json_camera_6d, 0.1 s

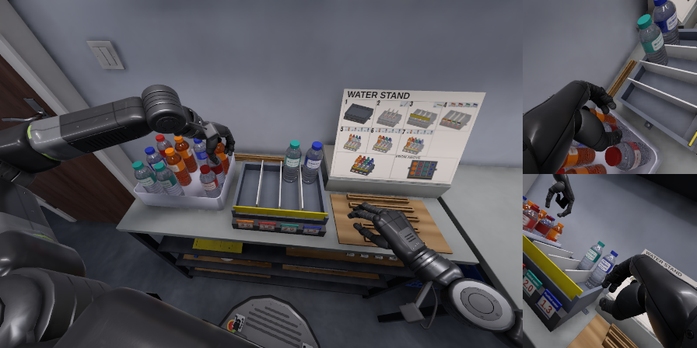R 251 123 472, -28 1 96, -30 -95 -8, 16, tips 15 31 124, 24 62 126, 6 62 126, -10 40 66, -21 39 60. L -121 -56 552, 1 67 74, -54 63 -56, 36, tips 15 -22 124, 24 -72 125, 6 -72 126, -10 -40 66, -22 -39 59. Base. Head 19 45. Camera 587, -2 -67 -74
{"right": {"position": [0.251, 0.123, 0.472], "rotation": [-0.911, 0.309, -0.271, -0.299, -0.951, -0.081], "gripper": 0.016, "thumb": [0.015, 0.031, 0.124], "index": [0.024, 0.062, 0.126], "middle": [0.006, 0.062, 0.126], "ring": [-0.010, 0.040, 0.066], "little": [-0.021, 0.039, 0.060]}, "left": {"position": [-0.121, -0.056, 0.552], "rotation": [0.842, 0.392, -0.371, -0.539, 0.630, -0.559], "gripper": 0.036, "thumb": [0.015, -0.022, 0.124], "index": [0.024, -0.072, 0.125], "middle": [0.006, -0.072, 0.126], "ring": [-0.010, -0.040, 0.066], "little": [-0.022, -0.039, 0.059]}, "base": [0.000, 0.000, 0.000], "head": [0.326, 0.783]}

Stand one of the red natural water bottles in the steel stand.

{"right": {"position": [0.251, 0.124, 0.472], "rotation": [-0.912, 0.310, -0.270, -0.299, -0.951, -0.080], "gripper": 0.016, "thumb": [0.015, 0.031, 0.124], "index": [0.024, 0.062, 0.126], "middle": [0.006, 0.062, 0.126], "ring": [-0.010, 0.040, 0.066], "little": [-0.021, 0.040, 0.060]}, "left": {"position": [-0.159, -0.044, 0.552], "rotation": [0.842, 0.393, -0.371, -0.540, 0.626, -0.563], "gripper": 0.036, "thumb": [0.015, -0.022, 0.124], "index": [0.024, -0.072, 0.125], "middle": [0.006, -0.072, 0.125], "ring": [-0.010, -0.040, 0.065], "little": [-0.022, -0.039, 0.059]}, "base": [0.000, 0.000, 0.000], "head": [0.325, 0.782]}
